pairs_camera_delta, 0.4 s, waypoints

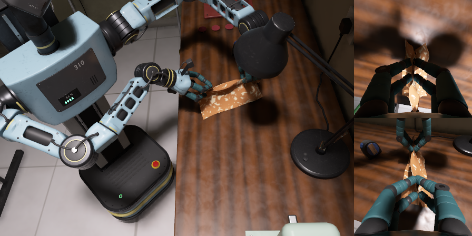R 97 -106 994, 84 13 52, 24 78 -58, 0, tips 19 1 130, 19 10 132, -19 18 129, -19 3 128. L 251 -142 1005, 14 57 81, 24 77 -59, 0, tips 18 9 129, 19 -7 128, -19 -7 129, -19 8 128. Camera 854, -14 -56 -81

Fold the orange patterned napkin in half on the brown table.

R: position x=+15 y=+0 z=-37 rotation rx=-1.8 ry=-7.5 rz=-11.2 thumb thumb_x=+0 thumb_y=+29 thumb_z=-23 index index_x=+0 index_y=-44 index_z=-39 middle middle_x=+0 middle_y=-40 middle_z=-27 ring ring_x=+0 ring_y=+33 ring_z=-33 | L: position x=+2 y=-14 z=-21 rotation rx=-1.1 ry=-7.5 rz=-9.6 thumb thumb_x=+0 thumb_y=-26 thumb_z=-17 index index_x=+0 index_y=+36 index_z=-29 middle middle_x=+0 middle_y=+37 middle_z=-30 ring ring_x=+0 ring_y=-37 ring_z=-30
